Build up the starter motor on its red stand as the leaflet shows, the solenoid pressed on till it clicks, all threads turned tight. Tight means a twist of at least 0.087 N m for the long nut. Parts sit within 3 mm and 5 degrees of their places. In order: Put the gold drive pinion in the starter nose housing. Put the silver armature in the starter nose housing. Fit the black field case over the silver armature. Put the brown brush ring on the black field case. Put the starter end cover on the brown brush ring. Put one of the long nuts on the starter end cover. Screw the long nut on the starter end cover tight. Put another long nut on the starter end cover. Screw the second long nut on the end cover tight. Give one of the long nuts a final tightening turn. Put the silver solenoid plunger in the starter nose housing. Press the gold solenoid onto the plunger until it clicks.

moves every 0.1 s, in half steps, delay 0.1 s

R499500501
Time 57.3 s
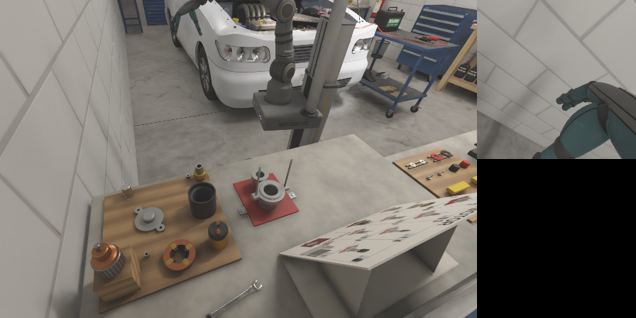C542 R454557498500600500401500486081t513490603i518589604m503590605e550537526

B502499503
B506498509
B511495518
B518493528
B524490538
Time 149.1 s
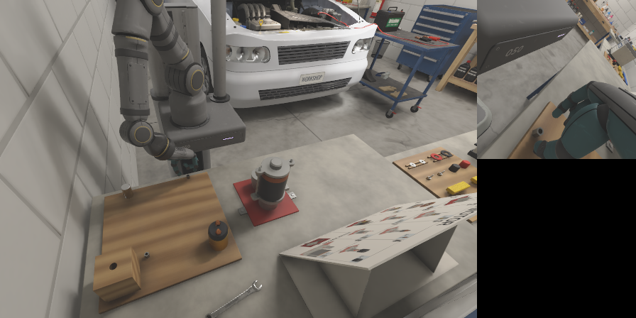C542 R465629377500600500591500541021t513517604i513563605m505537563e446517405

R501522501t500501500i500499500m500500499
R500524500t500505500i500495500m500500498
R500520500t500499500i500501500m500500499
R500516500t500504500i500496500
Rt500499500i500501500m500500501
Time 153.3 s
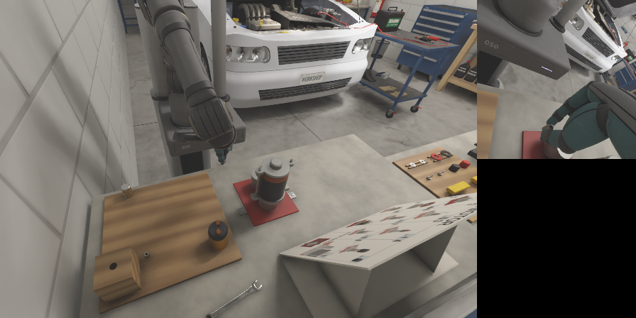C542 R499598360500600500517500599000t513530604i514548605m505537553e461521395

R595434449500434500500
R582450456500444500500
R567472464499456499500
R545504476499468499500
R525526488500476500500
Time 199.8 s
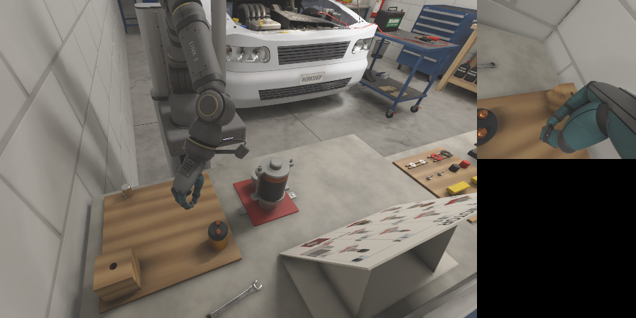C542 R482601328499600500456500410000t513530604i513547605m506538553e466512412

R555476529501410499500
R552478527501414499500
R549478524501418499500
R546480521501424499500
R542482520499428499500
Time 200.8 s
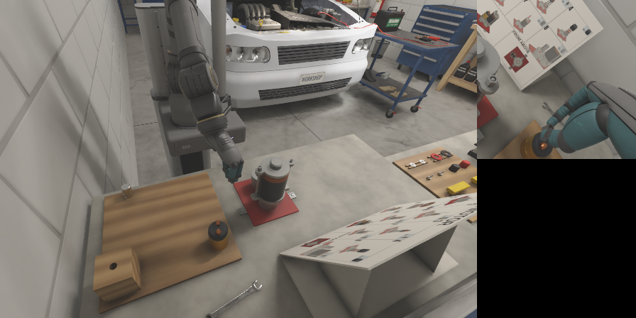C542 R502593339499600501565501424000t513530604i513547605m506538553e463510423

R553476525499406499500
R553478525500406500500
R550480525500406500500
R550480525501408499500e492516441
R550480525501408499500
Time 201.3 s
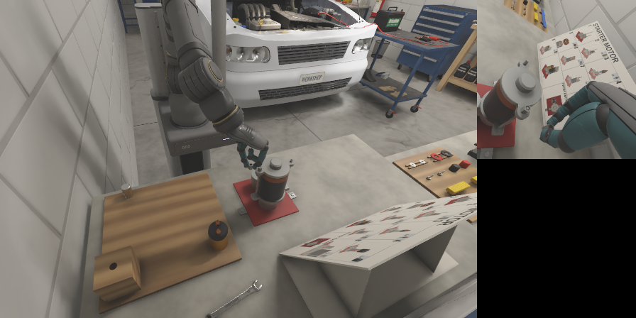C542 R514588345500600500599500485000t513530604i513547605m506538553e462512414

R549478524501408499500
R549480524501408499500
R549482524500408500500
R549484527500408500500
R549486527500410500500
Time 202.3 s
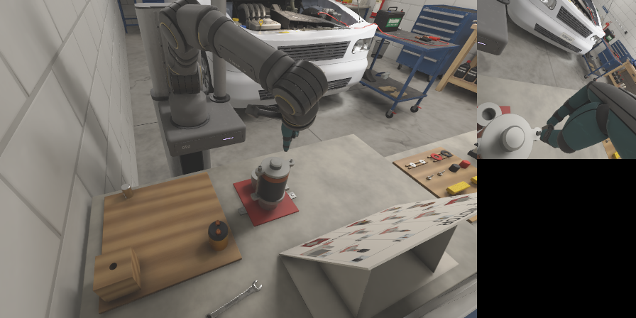C542 R536584357500600500531500595000t513530604i513547605m506538553e477531386

R529532516500418500500
R517540511500430500500
R509540505500444500500
R501528501500466500500
R500514500500484500500
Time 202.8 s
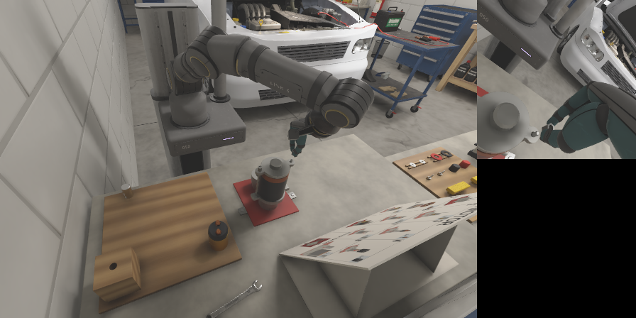C542 R540592359500600501480499598000t513530604i513547605m506538553e488542383

hold
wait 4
R496500499
Rt501511496i501492497m500500499
hold
hold
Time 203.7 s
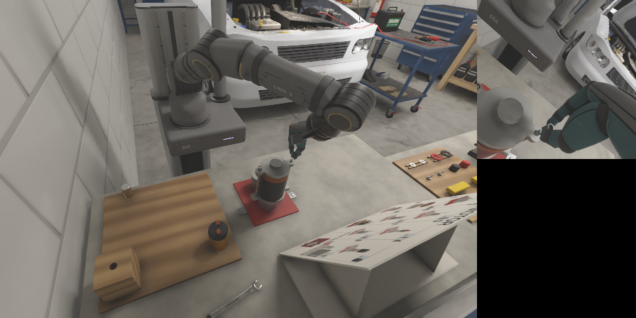C542 R540592359500600500479500598000t513530604i513548605m506538553e489542383

R499500499
R499504499
R499508499
R497510500500498500500
R497512500
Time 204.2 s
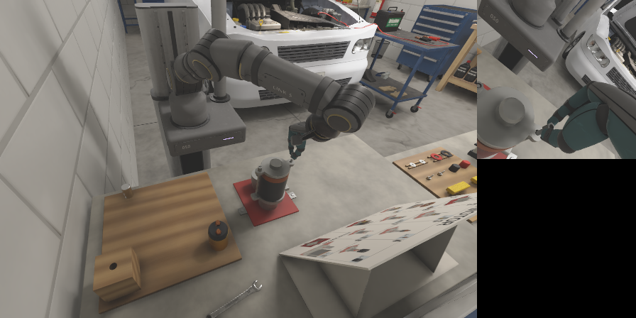C542 R540593359500600500479500598000t513531604i513548605m506538552e489542383

R497512500
R500512500
R500512500500504500500
R500508500500524500500
R499502499500552500500i502490497
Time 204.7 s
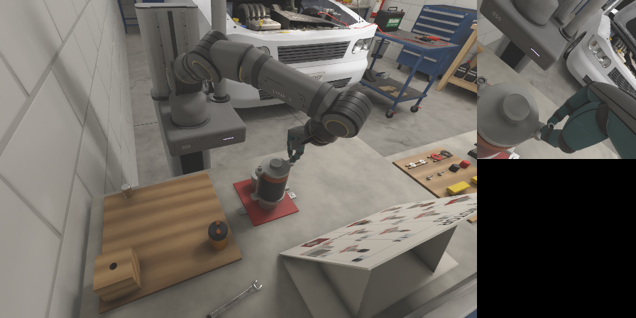C542 R540596359500600500480500598000t513531604i513548605m506538552e488542383

R497498500499586499500
R497498500499610499500
R500498500500624500500
R500498500501630499500
R500498500501632499500
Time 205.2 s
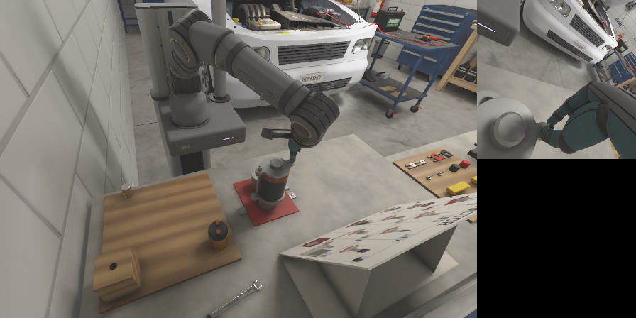C542 R540596359500600500549500587000t512530604i514548605m506538552e474528388

R499500499500632500500
R499500499500630500500
R499500499500630500500
R499500499500628500500
R499500499499624501500
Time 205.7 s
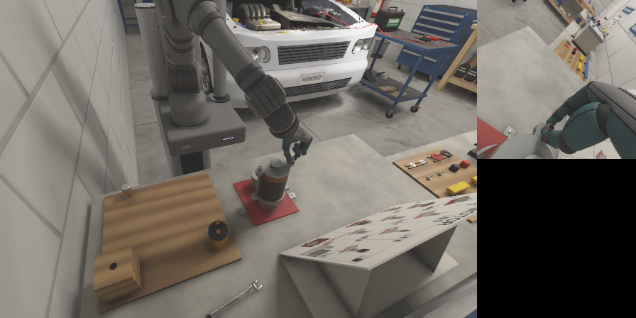C542 R540596359500600500600500505000t512530604i514548605m506538552e467514408

R499500499499608501500t504511497
R499500499499588499500
R500500497499574499500
R499500499500568500500e520496535
R501500499500568500500
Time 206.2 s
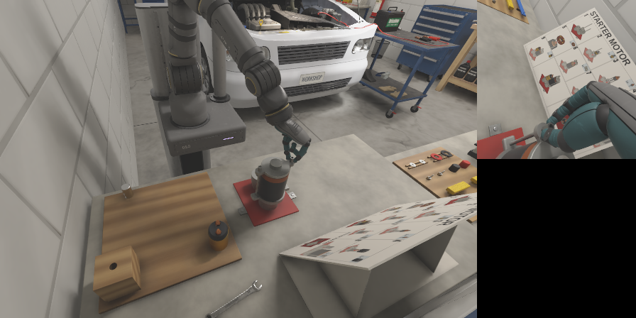C542 R540596359500600500577500436000t513531604i514548605m506538552e470510421

R501500499500572500500
R500500497500574500500
R500498497499582501500e534506510
R500500497499600501500
R500500497499620501500
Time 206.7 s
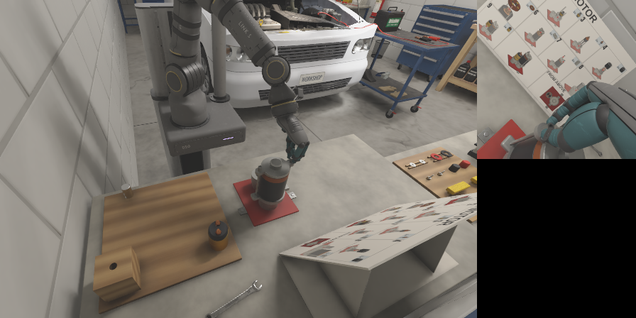C542 R540596359500600501531501405000t513531604i514548605m506538552e476511424

R500500497497630500500
R500498497499632501500
R499500499499632501500
R499500499500632500500
R499500499500632500500
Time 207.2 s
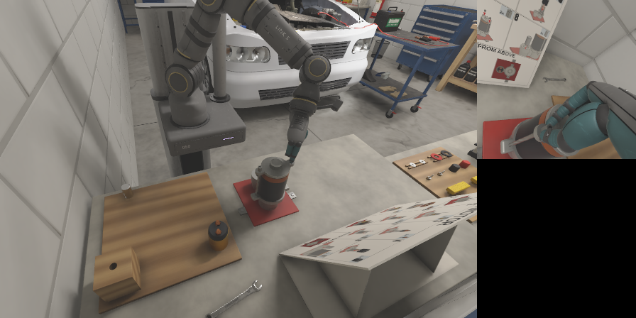C542 R540596359500600500439500420000t513529605i514547605m506538552e495520421

R499500499503632500500
R499500499503632500500
R499500499503622500500
R499500499503604500500
R499500499503574500500
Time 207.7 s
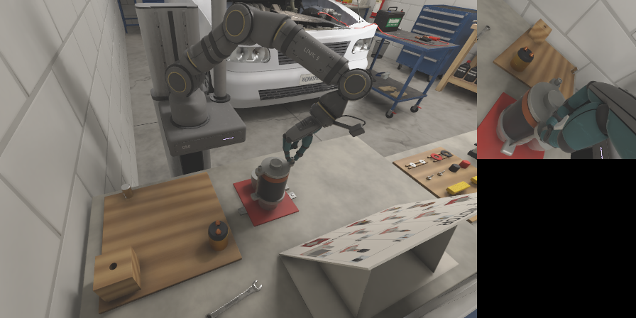C542 R540596359500600499400500505000t512530604i514547605m506538552e508536409

R499500499504542498500
hold
hold
Rt505511496
hold
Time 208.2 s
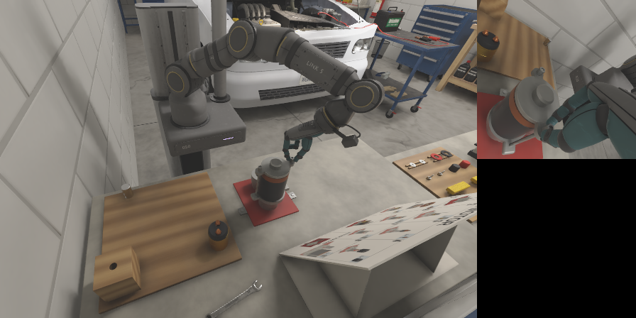C542 R540596359500600500405500530000t512530604i514548605m506538552e509539406

R499498499500500500500t502506498i500495498
Rt499500500i500499500
R499496499500488500500t499499500i500501500
R499498499501466499500t499498500i500501500
R499498501501434499500t500498500i500502500
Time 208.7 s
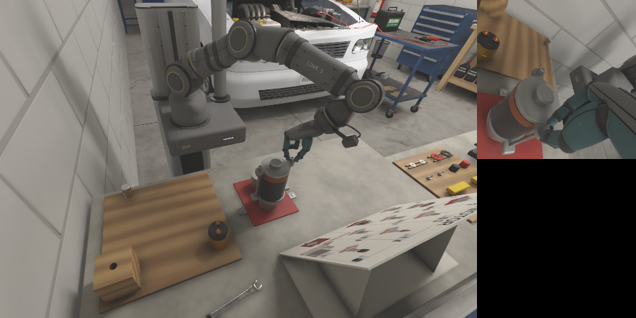C542 R540596359499600500404500527002t512528605i514549606m506538552e509538407

R497498500501404499500t500497500i500502500
R497498500500382500500i500503500
R497498500500370500500m500500501
R499498499499368499500m500499505
R499498499499368499500i499501500m500498506
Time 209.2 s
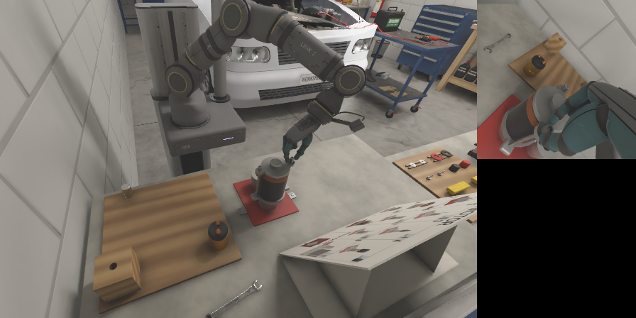C542 R540596359500600500413500450007t512526605i514553606m506538553e499523419

R500500500500368500500t501500500m500499506
R500500500500366500500m500500505
R499500499500366500500
R499500499501368499500
R499500501501378499500m499500502
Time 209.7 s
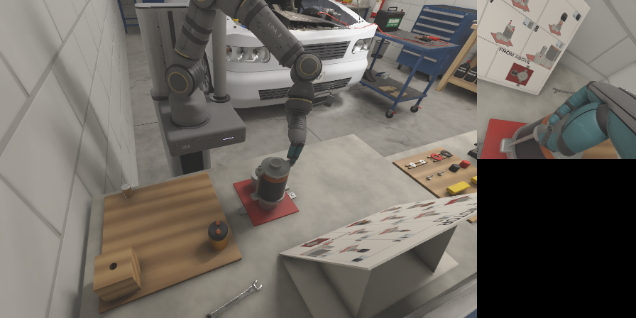C542 R540596359499600500497500400007t513526604i513553606m506536561e479512424

R500500500500398497500
R500498497500418497500
R498498496499428499500
R498498496500432500500
R498498496500432500500e482502475
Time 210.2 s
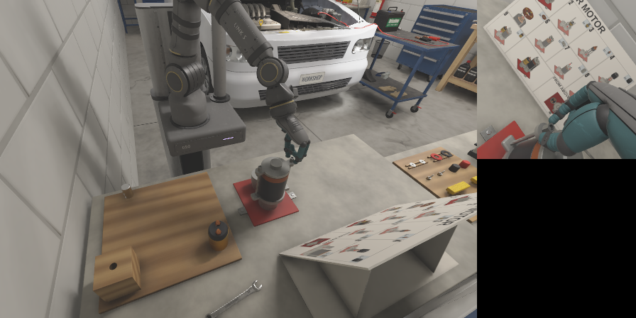C542 R540596359499600500567501426007t513526604i513553606m505536562e471510423

R500498497500432500500
R500498497500430497500
R501498499500414497500e487510447
R501498499500394497500
R501498499501376499500
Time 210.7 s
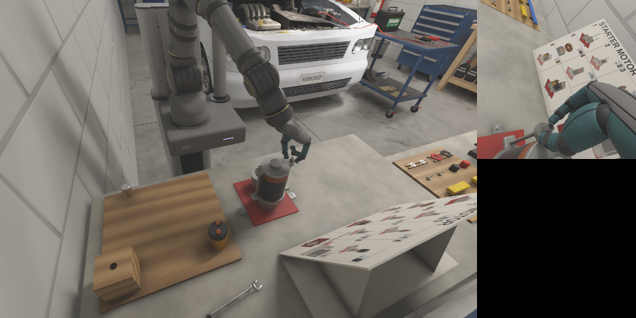C542 R540596359499600500597501476007t513526604i513553606m505536562e468512414

R500498497501368499500
R499500499501366499500
R497500497501368499500
R496500499500368500500
R496500499500368500500
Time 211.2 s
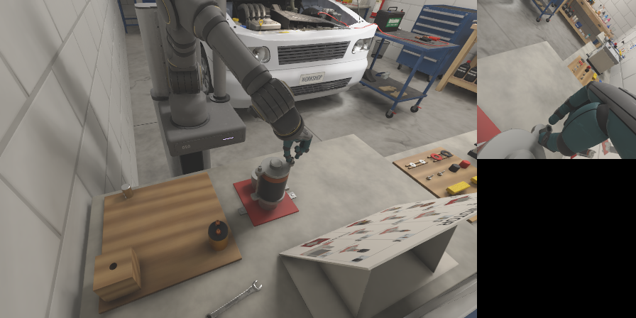C542 R541595359500600500578500562007t513526604i513553606m505536562e472524392

R497500500500368500500
R497500500500368500500
R499500501500380500500
R499500501500400500500
R499498501500434503500
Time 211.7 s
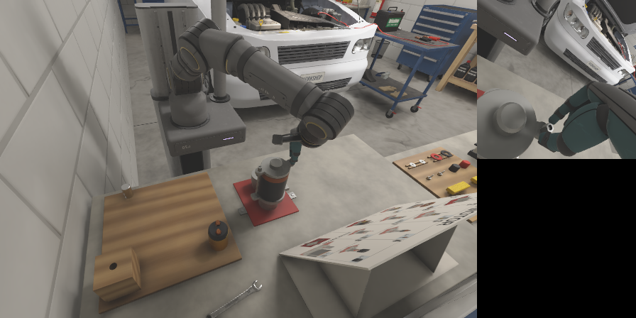C542 R540596359501600500492500600007t513526604i513553606m505536562e487541383

R499498499499466501500
R499498499
R499498499500498500500
hold
hold
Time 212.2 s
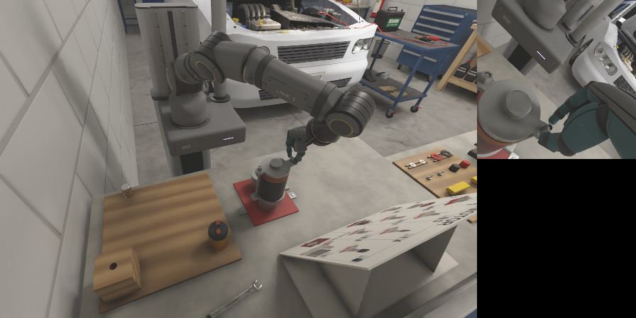C542 R540596359500600500471500596007t513526604i513553606m505536562e491543384

Rt500501500i500499500
R499500501t500505500i501494500
hold
Rt500505500i501494500
R499498499500504500500t500502500i500496500
R499498499500526500500t500505498i500494498m500500499
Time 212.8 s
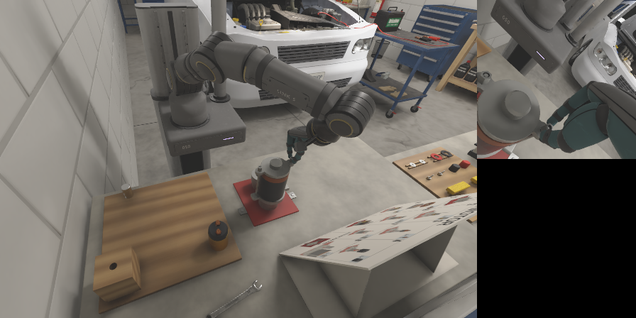C542 R540596359500600500471500596001t513529605i514549606m505536562e491543384

R499500499500552500500t501509497i502490496m501500498
R499500499500586500500t501512495i502487494m501500497
R499498499500610500500
R499498499500628500500t502512496i502487495m500500497
R499498499500632500500
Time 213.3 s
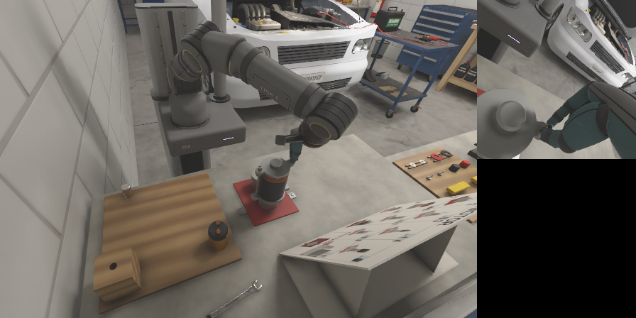C542 R541596359500600500524500597000t512530604i513547605m506536560e479533385

R499498499501634499500m500500497
R499498499500634500500
R497498500500634500500
R497498500500632500500t502513496m500500497
R497498500499632499500
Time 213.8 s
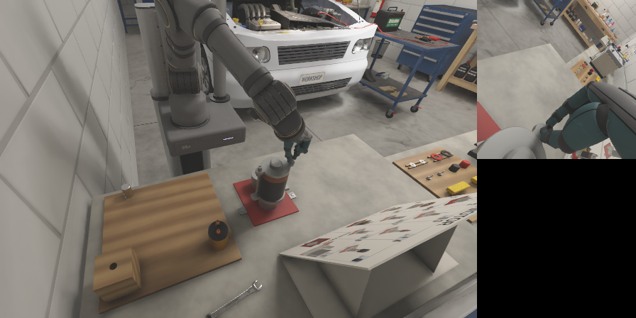C542 R541596359499600500595501530000t512529604i514547605m506536556e468516403

R497500500499628499500
R497500500499610501500t504513496m500501498
R499500499500590500500
R499498499500574500500e514492546
R500500500500568500500
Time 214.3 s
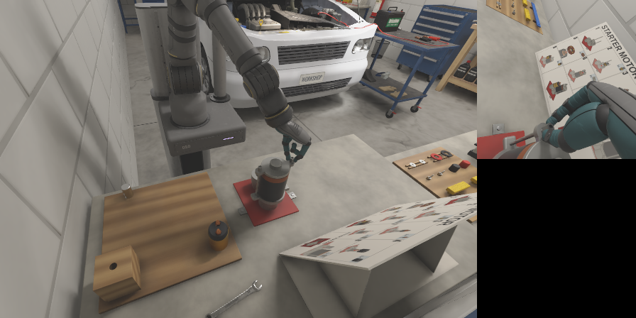C542 R540596359500600501582501443000t512531604i514548606m506537553e469511420

R499498501499566501500
R500500500499568501500
R500500500499568501500e523502516
R500500500499574501500t504511496
R499498499497594503500
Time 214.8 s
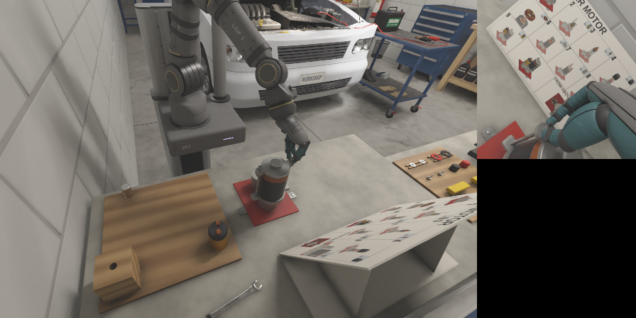C542 R540596359501600502548501412000t512531604i514548606m506537553e473511424

R500498497497616503500
R500498497497628503500
R501498499497632503500
R500498500497634503500
R500498500500634503500
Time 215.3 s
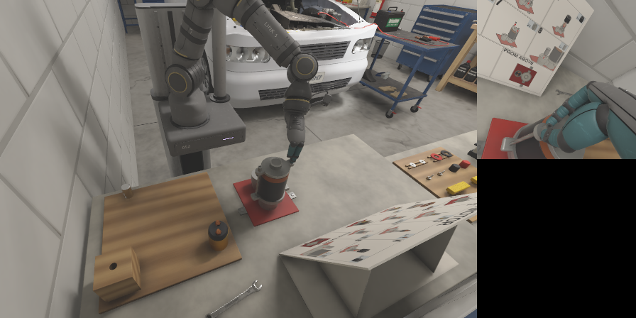C542 R540596359501600500453501412000t513530604i514547606m506537553e489517422

R500500500500634503500
R500500500501634501500
R500500500501634501500
R500498500501626501500
R500498500501606501500
